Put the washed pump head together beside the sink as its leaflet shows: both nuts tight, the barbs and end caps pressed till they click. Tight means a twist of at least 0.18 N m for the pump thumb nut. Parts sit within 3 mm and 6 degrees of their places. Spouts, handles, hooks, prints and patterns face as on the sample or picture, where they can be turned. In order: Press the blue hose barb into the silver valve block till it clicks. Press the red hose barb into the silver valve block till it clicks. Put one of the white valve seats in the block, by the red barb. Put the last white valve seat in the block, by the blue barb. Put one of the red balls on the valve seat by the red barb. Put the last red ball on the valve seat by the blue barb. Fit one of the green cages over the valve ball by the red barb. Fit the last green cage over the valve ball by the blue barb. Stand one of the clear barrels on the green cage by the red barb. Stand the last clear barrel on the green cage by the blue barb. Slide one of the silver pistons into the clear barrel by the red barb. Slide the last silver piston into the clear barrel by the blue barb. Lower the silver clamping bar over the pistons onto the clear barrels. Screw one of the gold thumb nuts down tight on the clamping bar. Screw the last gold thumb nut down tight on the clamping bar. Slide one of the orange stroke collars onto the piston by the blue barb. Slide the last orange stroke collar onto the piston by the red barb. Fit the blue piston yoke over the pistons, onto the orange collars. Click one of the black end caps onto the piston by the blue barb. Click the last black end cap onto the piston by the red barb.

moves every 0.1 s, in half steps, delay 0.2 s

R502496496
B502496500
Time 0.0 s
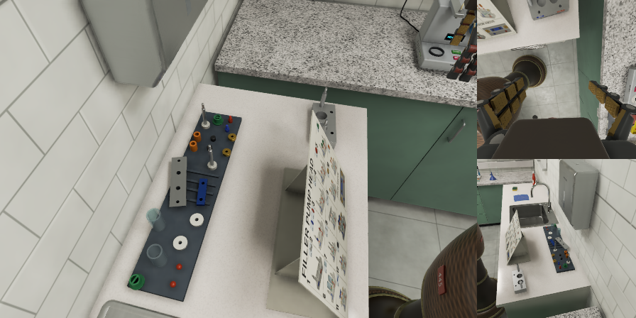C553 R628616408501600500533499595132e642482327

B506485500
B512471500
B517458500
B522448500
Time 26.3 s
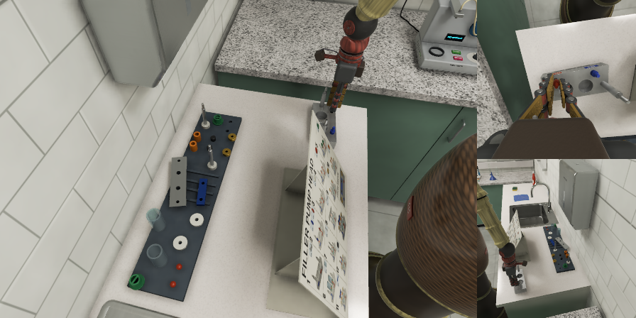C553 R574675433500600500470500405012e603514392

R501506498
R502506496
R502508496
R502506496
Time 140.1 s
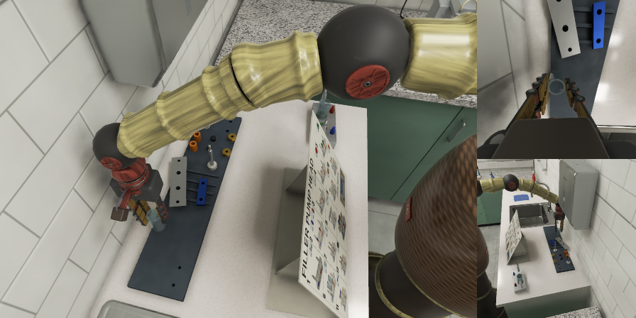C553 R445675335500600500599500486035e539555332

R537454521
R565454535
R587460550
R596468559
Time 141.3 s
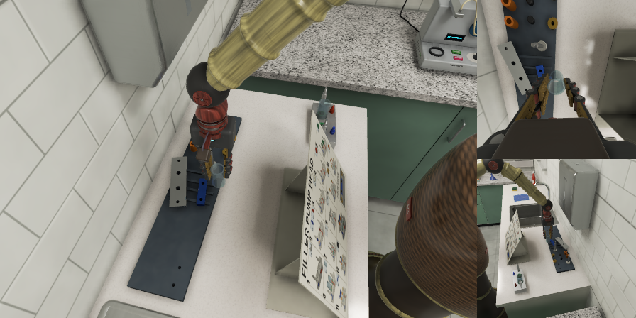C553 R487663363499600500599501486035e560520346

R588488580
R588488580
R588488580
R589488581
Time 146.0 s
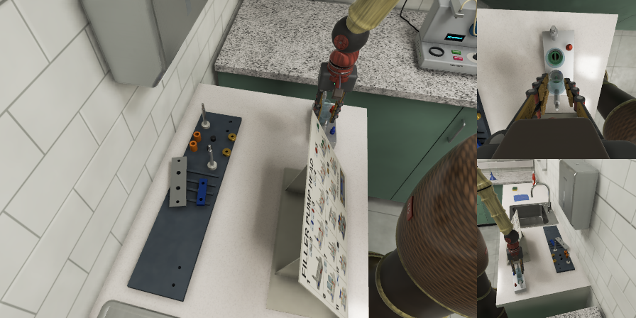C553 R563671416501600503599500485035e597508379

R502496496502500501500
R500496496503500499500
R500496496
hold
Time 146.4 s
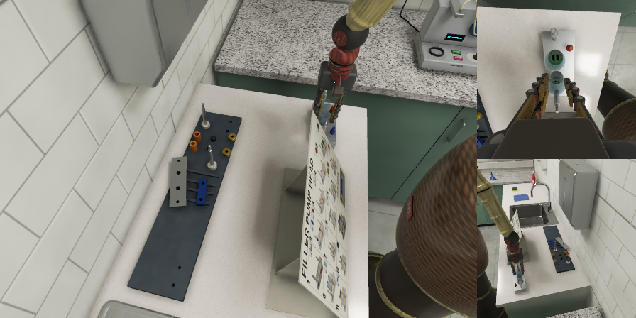C553 R564671417500600501599500485035e597509381

hold
hold
R502496496500500500510
R502496496500500500508
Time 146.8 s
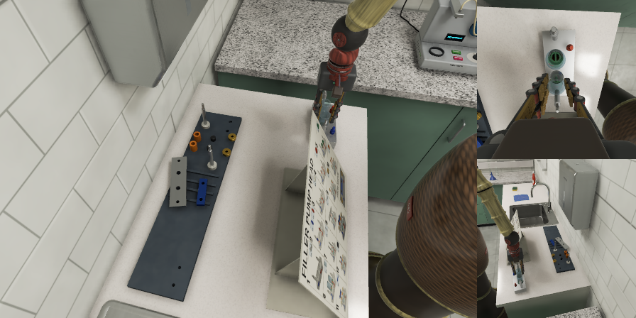C553 R563671417500600501599500485035e597509381

hold
hold
hold
hold
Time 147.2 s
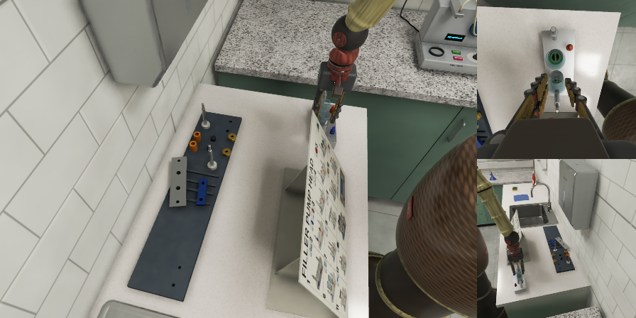C553 R563671417500600501599500485043e597509381

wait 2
R501482498
R499464497
R494444495504500500500
R487434487507496499479
R466434478513486502500
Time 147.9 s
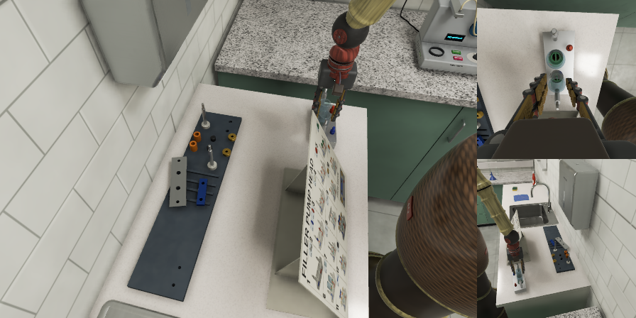C553 R563668417500600501599500485043e598507379

R445442470515478501500
R437454466517472502500
R432458466517468502500
R432462466516466504500
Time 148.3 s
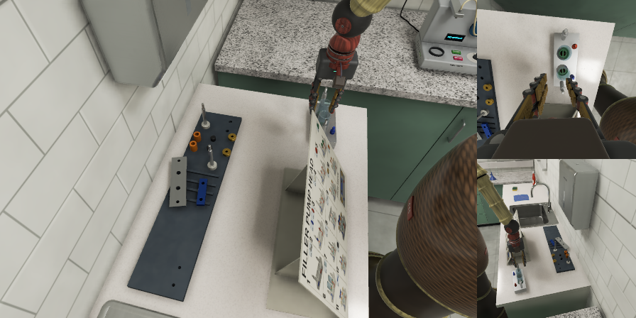C553 R557656413499600509600502493043e600499369

R430462465513466504500
R427464463507466504500
R419468461503464504500
R411476460499460502500
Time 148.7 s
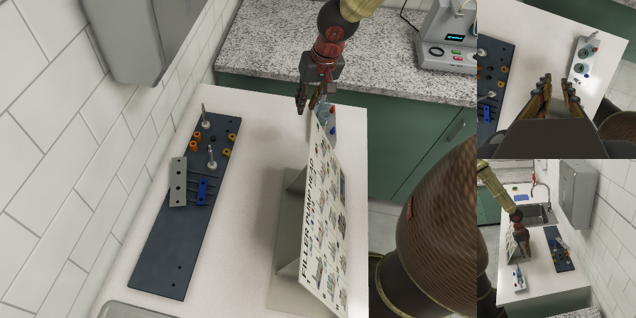C553 R543649406494598519599502516022e598496359

R409488459499460502500
R406496460499460502500
R408504460500460500500
R408506465498460499500
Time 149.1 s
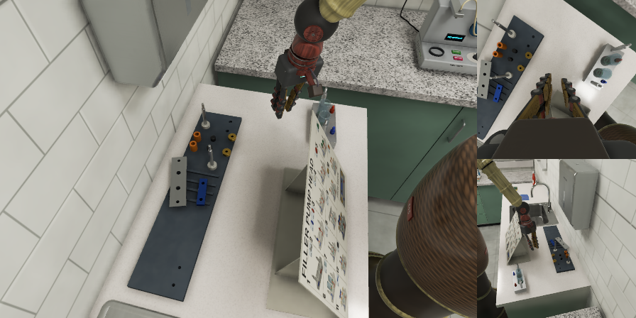C553 R525644398488598519591503542022e593496355

R408510465497462501500
R407512467499462502500
R408514469499460502500
R408516469499460502500
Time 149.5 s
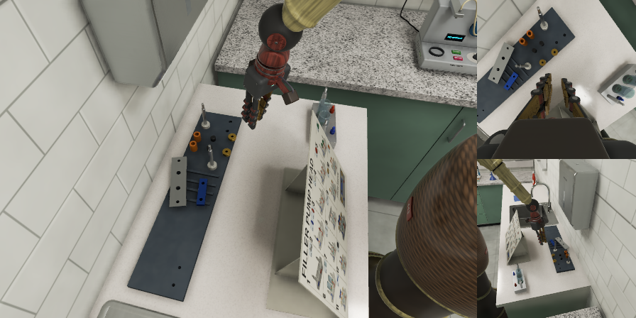C553 R506646391485598514576502565022e583501354

R412520471499462502500
R423524475499472502500
R440524481499482502500
R463522488
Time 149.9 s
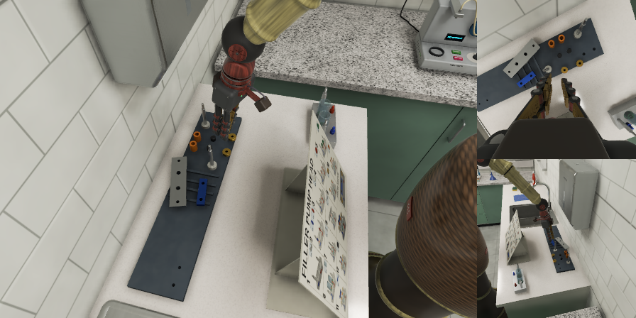C553 R487650384482598510556502583022e572509353

R484516496499496502500
R497508501
hold
hold
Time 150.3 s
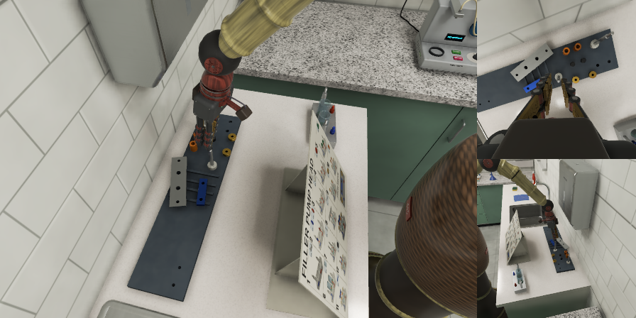C553 R477655381482598508549502587022e565516353

hold
hold
R503498504
R504496504
R504496504
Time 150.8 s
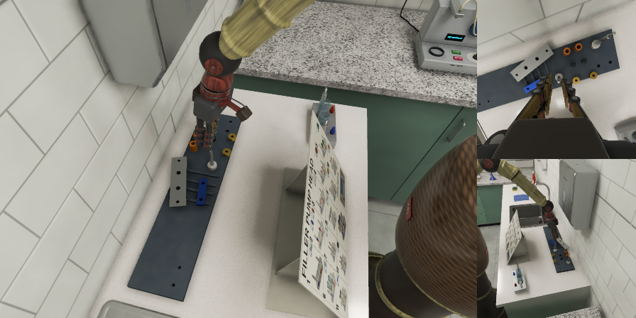C553 R477656381481598508549502587022e565516353

hold
hold
hold
R503506504499502497500
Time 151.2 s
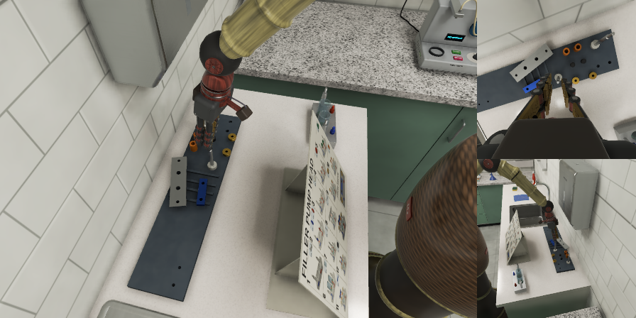C553 R477656382481598508549502587022e565516353

R504518506498502495500
R504534506496500489500
R503544504496500487500
R503546499496500485500
R503540499496500487500
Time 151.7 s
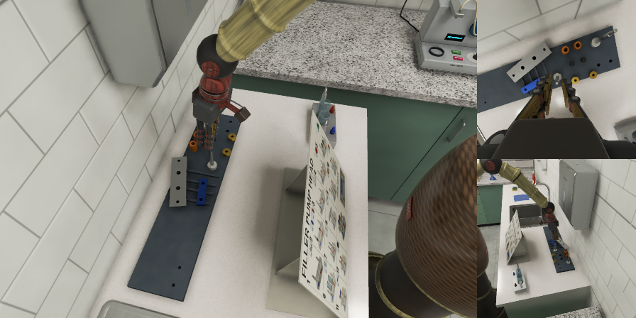C553 R477659382485599507549502587022e562520354

R503526499
R506516501
hold
hold
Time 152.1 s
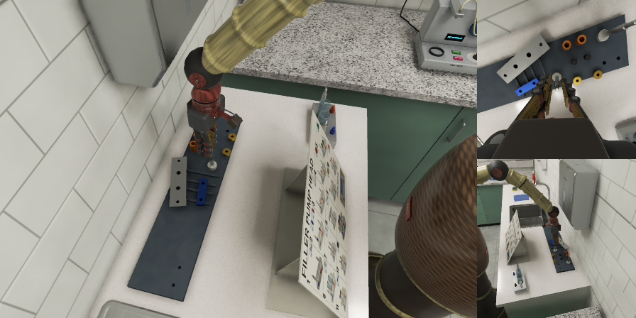C553 R477668382494600504549499587022e557528356

R502496501500500500500
R502498501500500500478
hold
hold
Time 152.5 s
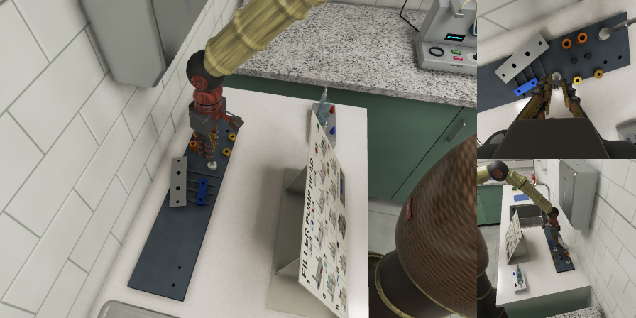C553 R478669382494600504549499587022e557528356

hold
hold
hold
hold
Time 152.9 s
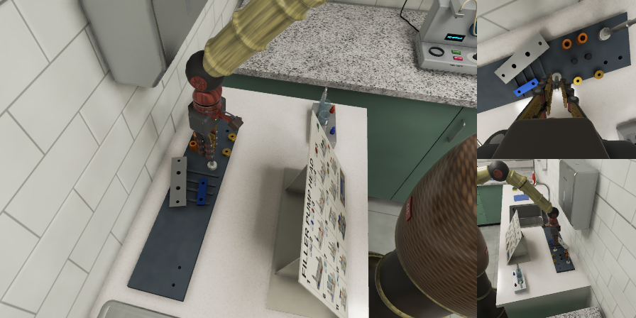C553 R478669382494600504549499587015e557529356

hold
hold
hold
hold
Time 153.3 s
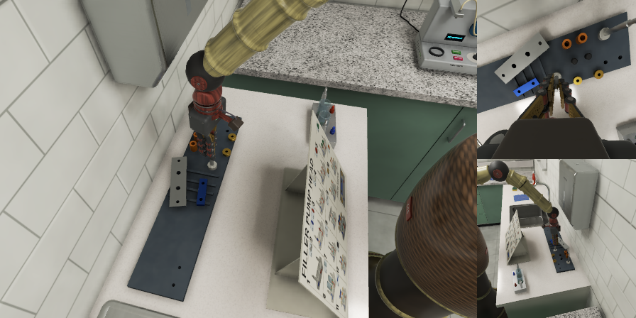C553 R478669382494600504549499587009e557529356

hold
R505484503
R513470506501502503500
R534458517500508504500
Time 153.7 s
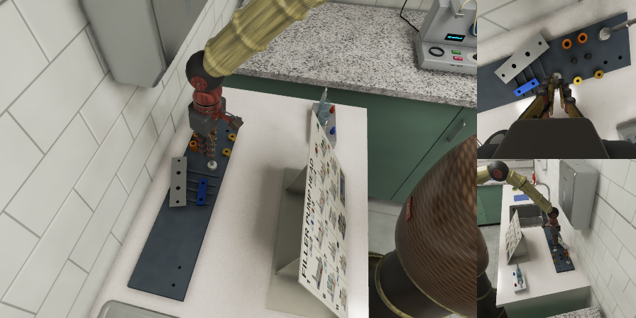C553 R478669382494600504549499587009e557529356

R560456528499516502500
R579456539495526497500
R586462543495532493500
R588470547493534492500
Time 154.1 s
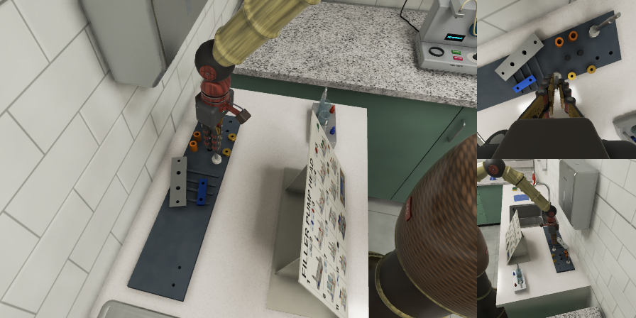C553 R483663385492600505554500584009e562521357

R588474547494536490500
R591472550496538494500
R596472550498538495500
R597472551499538497500
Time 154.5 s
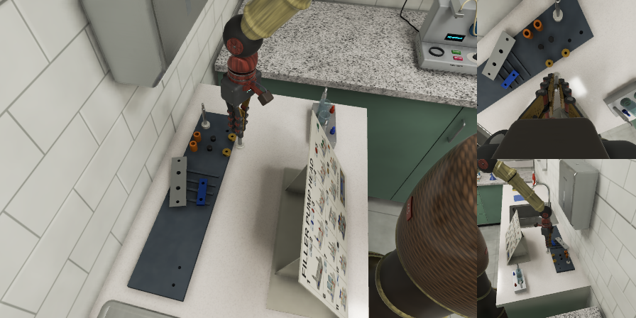C553 R500657394497600502572501570009e571513362

R597472551499540497500
R595474552501540498500
R596476550501538498500
R596476550501538498500
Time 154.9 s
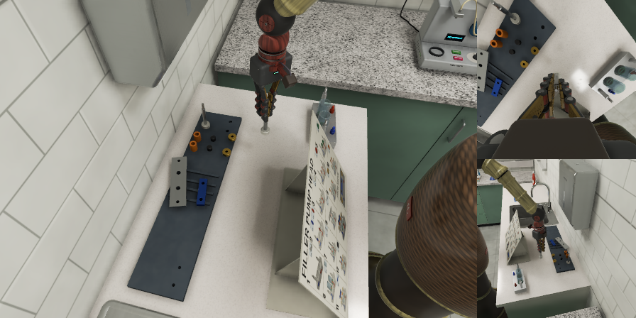C553 R519652405499600501588501548009e582506367

R597476548500538500500
R597476548500538500500
R597480548500538500500
R592482548501538498500
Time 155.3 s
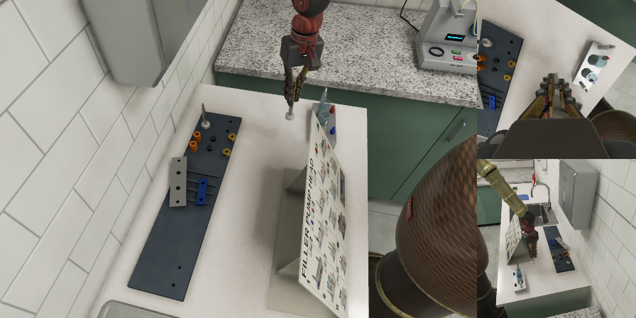C553 R538648415499600501597501523009e594500370

R588488544499534497500
R574496535499524497500
R559504525499514497500
R538508514502506496500
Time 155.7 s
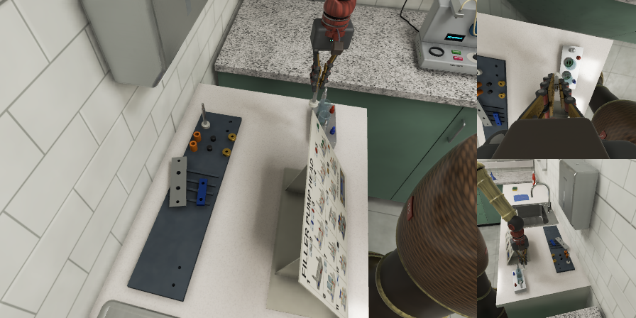C553 R557645425499600501600501497009e604496374

R521510506
R509506500
hold
R501496498
